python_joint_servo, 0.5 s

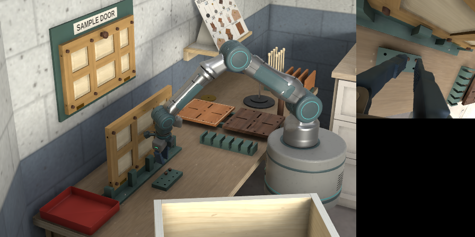R joints -41 46 88 -26 54 -121, 537 331 108, 16 -32 -93, -5 -95 32, 21. Torso joints 136. Base. Camera -473 2214 1310, 40 -81 -43, -90 -45 0
arm.servo_j([-0.723, 0.808, 1.531, -0.446, 0.944, -2.105])
arm.gripper.move(0.021)
torso.move(0.136)
base.move(0.000, 0.000, 0.000)

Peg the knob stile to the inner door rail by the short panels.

arm.servo_j([-0.676, 0.907, 1.437, -0.295, 1.029, -2.243])
